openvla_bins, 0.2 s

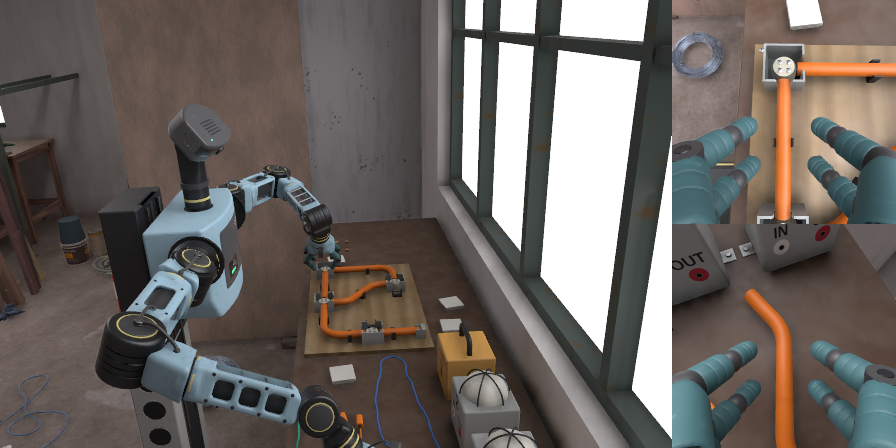R 98 474 883, 58 81 8, -37 35 -86, 42, tips 19 -29 131, 19 29 131, -19 29 131, -19 -28 131. L -41 119 1723, 5 61 79, 100 -6 -2, 42, tips 19 29 131, 19 -29 131, -19 -28 131, -19 29 131. Base. Camera 832, -6 -93 -35

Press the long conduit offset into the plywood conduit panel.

128 134 131 128 128 128 84 128 130 127 128 124 127 128 126 128 128 131 127 128 128 128 128 128 128 96 128 128 128 128 128 128 128 128 128 128 128 128 128 128 128
